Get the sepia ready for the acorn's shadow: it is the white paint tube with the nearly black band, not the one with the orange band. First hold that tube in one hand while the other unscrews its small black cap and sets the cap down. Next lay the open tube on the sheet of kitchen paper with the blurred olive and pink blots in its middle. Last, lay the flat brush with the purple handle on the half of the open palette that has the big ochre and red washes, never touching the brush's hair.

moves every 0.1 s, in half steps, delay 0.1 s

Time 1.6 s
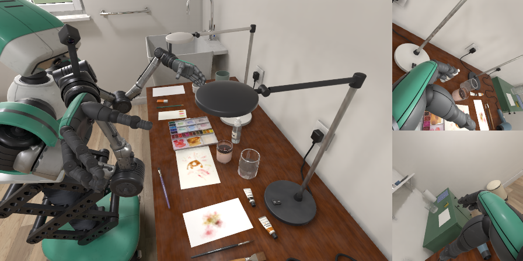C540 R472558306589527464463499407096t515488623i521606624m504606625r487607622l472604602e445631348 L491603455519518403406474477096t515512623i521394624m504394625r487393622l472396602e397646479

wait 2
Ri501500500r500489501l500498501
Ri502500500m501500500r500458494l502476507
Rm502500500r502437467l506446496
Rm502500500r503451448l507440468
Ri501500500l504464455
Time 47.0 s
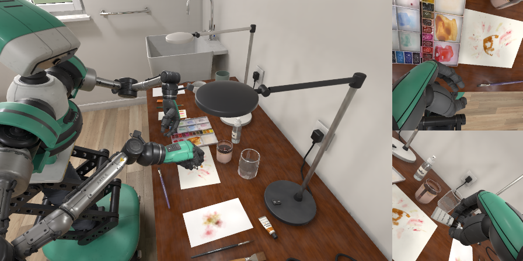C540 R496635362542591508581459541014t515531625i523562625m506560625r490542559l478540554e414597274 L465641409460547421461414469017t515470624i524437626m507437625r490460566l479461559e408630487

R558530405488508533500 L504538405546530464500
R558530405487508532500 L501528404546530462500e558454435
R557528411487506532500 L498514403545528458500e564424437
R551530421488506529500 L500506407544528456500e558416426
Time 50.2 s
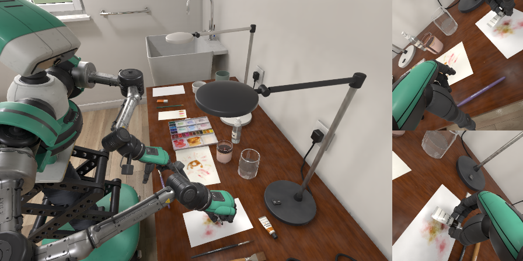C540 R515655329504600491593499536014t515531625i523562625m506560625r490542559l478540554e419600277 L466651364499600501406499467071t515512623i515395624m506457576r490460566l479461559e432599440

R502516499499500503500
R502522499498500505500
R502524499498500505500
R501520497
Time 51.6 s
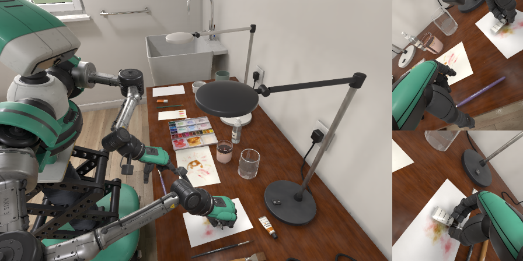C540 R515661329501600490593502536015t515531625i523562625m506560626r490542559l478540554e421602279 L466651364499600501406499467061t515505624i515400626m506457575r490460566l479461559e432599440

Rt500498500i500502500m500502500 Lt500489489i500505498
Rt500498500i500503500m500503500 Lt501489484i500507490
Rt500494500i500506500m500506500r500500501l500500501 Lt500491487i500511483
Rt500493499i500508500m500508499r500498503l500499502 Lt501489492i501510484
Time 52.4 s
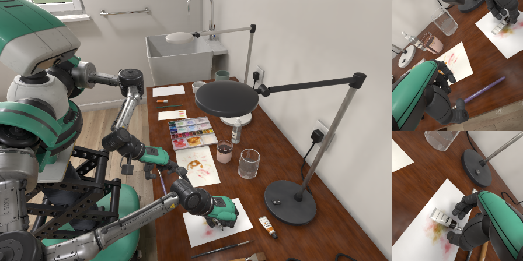C540 R515661329501600490593502536033t515522624i523571625m506570625r490539562l478539558e421602279 L466651364499600501406499467018t517475606i517428608m506457575r490460566l479461559e432599440

Rt500501500l500500501 Li500505500
Rr500500502 Lt499505500i500502500
Lt499500498i501507497m500500498r500500498l500500499
Rr500501501 Lt500499500i500502500m500499500r499500500l501500500
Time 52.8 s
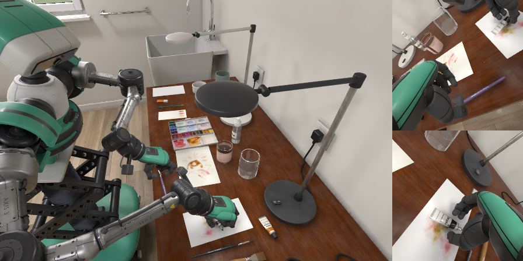C540 R515661329501600490593502536033t515523624i523570625m506571625r491539564l479539559e421602279 L466651364499600501406499467009t518470606i517435608m507457575r490460566l479461559e432599440

Lt501497501i500500501
Lt500497500i500502500m499500500r500499500
R498496501 L500500500t500499500i500499500m499500500r500500501
R498486501 L500504500
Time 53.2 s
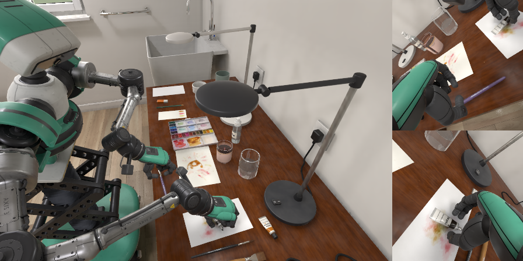C540 R515661329501600490593502536033t515523624i523570625m506571625r491540566l479539559e421602279 L466651364499600501406499467008t518470606i518437608m507456574r490460566l479461559e432599440

R499472498 L500508500
R494460494501500497500 L500512500
R488450486500500491500 L500516500
R478440471499500480500 L499518498
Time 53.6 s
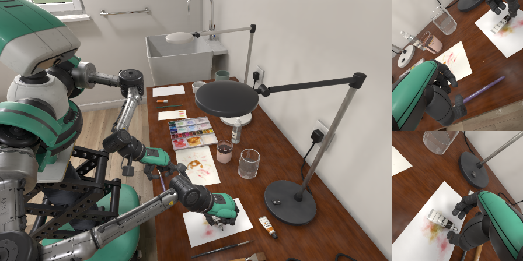C540 R515656328502600491593502536033t515523624i523570625m506571625r491540566l479539559e420601278 L466653364499600501406499467008t517469606i518437607m506456574r490460567l479461559e432600440

R468434456498498471500 L499516498
R462432450498498467500 L497514499
R462432450500498466500e409434474 L498512501e497516499
R468442456500498470500 L501508502e497522499
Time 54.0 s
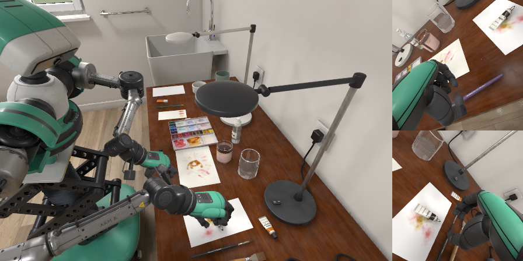C540 R509642320522597489592484537033t515523624i523570625m506571625r491540566l479539559e405589271 L466656364499600501406499467008t517469606i518437607m506456574r490460567l479461560e431602440

R474454464499498478500 L500506500e497520499
R482470475499500485500 L500504500501500497500
R491476482501500488500
L500500500500500500500
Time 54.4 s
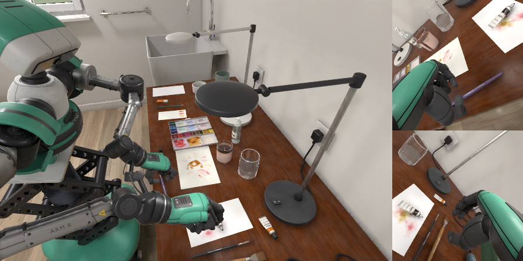C540 R504631312539591489587467538033t515523624i523570625m506571625r491540566l479539559e390580269 L466658364499600501406500467008t517469606i518437608m506456574r490460567l479461560e431606440

R498498496
R500500500
hold
L500502500
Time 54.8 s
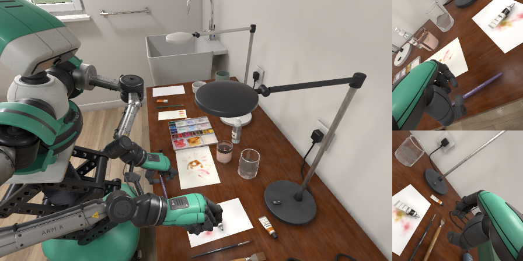C540 R503630311541590489586465538033t515523624i523570625m506571625r491540566l479539559e388579269 L466658364499600501406500467008t517469606i518437608m506456574r490460567l479461560e431606440

L500514500
L498530501e493526499
L497536499e490540498
L500534500e490534498
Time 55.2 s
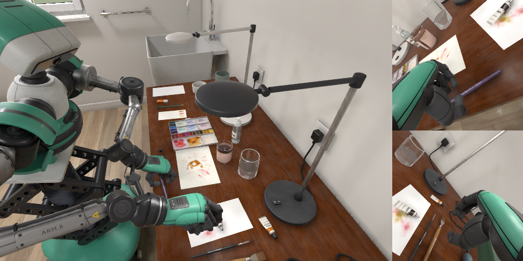C540 R503630311541590489586465538033t515523624i523570625m506571625r491540566l479539559e388579269 L466661364499600501406500467008t517469606i518437608m506456574r490460567l479461560e430608439

L500528500e493524499
R499498498499500498500 L500520500e493518499
hold
hold
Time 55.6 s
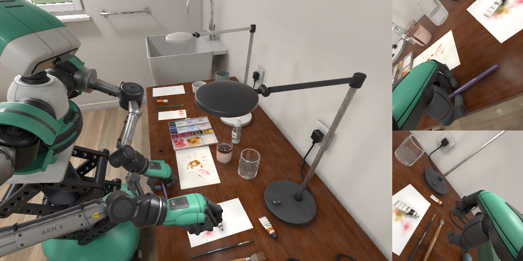C540 R503630310542590489586465538033t515523624i523570625m506571625r491540566l479539559e388579269 L466668364499600501406500467008t517469606i518437607m506456574r490460567l479461560e428614439

hold
R501500502 Lt500498500i500502501
L498500501t500495500i500504501
hold
Li500505500
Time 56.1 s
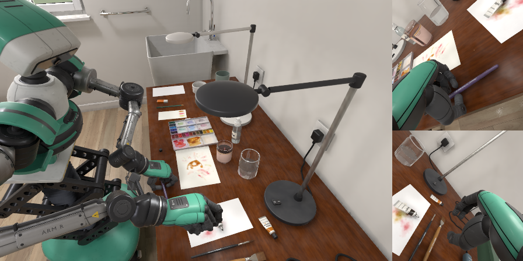C540 R503630311542590489586465538033t515523624i523570625m506571625r491540566l479539559e388579269 L466668364499600501406500467004t517466606i518439608m506456574r490460567l479461560e428614439

Li500505500
Lt500499500
Lt500498500i500505500
Lt500502500i500501500
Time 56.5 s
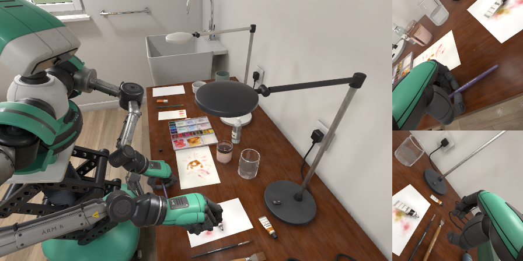C540 R503630311542590489585465538033t515523624i523570625m506571625r491540566l479539559e388579269 L466667364499600501406500467000t517464606i518443608m506456574r490460567l479461560e428614439

Lt500500499i500502499m501500499r500500498l500500499
Lt501498498i501503498m501500497r500500497l500500497
Lm500500497r500500497
Lt500497499i500503499m500500497r500500497l501500497
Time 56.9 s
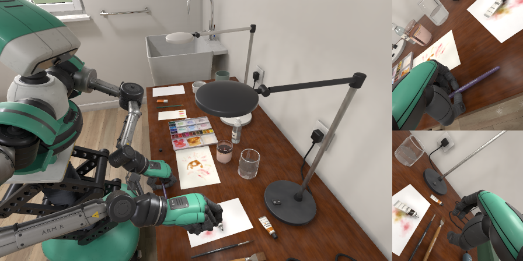C540 R503630311542590489586465538033t515523624i523570625m506571625r491540566l479539559e388579269 L466668364499600501406500467000t517465606i519444607m507456572r490460565l479461558e428614439

Lm500500497r500500497
Lm500500497r500500497l501499498
L500498500m500500497r500500497l500499498
L500492500m500500497r500499498
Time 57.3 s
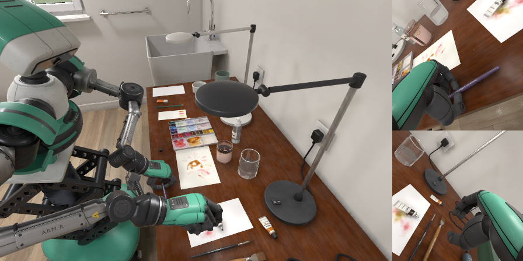C540 R503630311542590489586465538033t515523624i523570625m506571625r491540566l479539559e388579269 L466668364499600501406500467000t517464606i519445607m506456568r490460561l479460555e428614439

L500482500t501497499i501503499r500499498l500499498
L500468500500510500500
L501456502500522500500m500499499r500499499l500499499
L505450509500534500500
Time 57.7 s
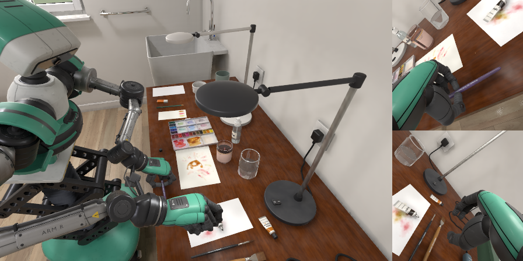C540 R503630311542590489586465538033t515523624i523570625m506571625r491540566l479539559e388579269 L466664364499600501405499470000t518464606i519445607m507456566r490460559l479459553e429613440

L509454520500544500500
L517470541500550500500t500496499r499499499
L525486559500552500500e496482602
L530494568498554501500e487484607
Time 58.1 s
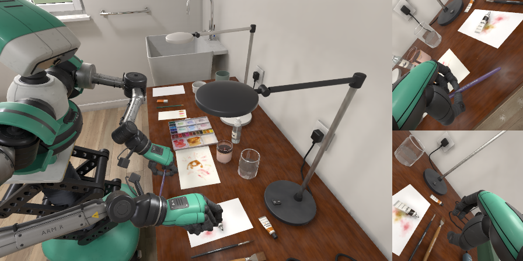C540 R503630311542590489585465538033t515523624i523570625m506571625r491540566l479539559e388579269 L469655370500600502400500505000t518464606i519445608m507455565r490458558l478459552e430609453

L529498571498554501500e479488602
L529498571500552500500
L531498570500552500500
L531498570498552501500
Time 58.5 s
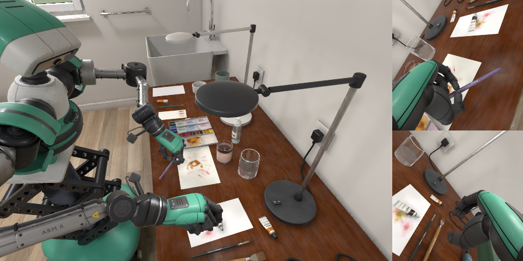C540 R503630311542590489585465538033t515523624i523570625m506571625r491540566l479539559e388579269 L475654385500600502410499544000t518463606i519445608m507455565r490458557l478459552e427606474

L531500572499552503500
L531498572500552500500
L531498570500552500500
L531500570500552500500
